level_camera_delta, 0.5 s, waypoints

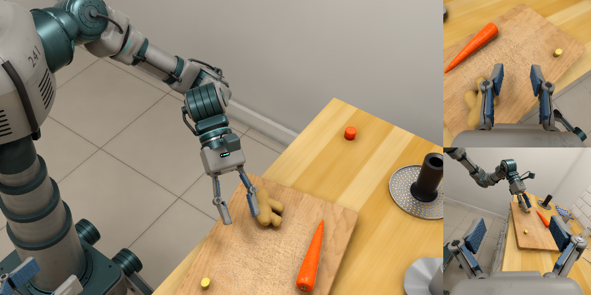R -238 728 429, 59 7 80, 75 -41 -52, 96. L 35 861 631, 30 55 -78, -94 3 -34, 43. Base. Camera 952, 0 73 68, 100 0 0

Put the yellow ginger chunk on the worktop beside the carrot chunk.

R499500499 L432519410500520500500 B500500500
